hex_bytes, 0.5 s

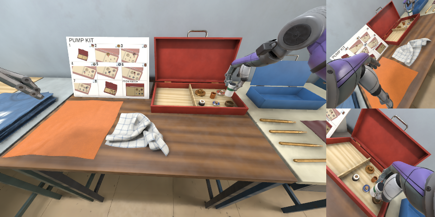R 284 223 397, 0 100 -1, -18 1 98, 23, tips 15 28 124, 24 65 125, 6 66 125, -10 43 56. L -356 160 185, 0 100 0, -47 0 -89, 96, tips 15 12 123, 21 -106 124, 4 -106 125, -13 -107 122. Base. Head 3 41. Camera 1154, 0 66 75, 100 0 0

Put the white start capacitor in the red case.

5D98B687D80180B891EBB8017EA80C800800800800800800800800800800800800800800800000800800800800800800800800800800800800800800800800800
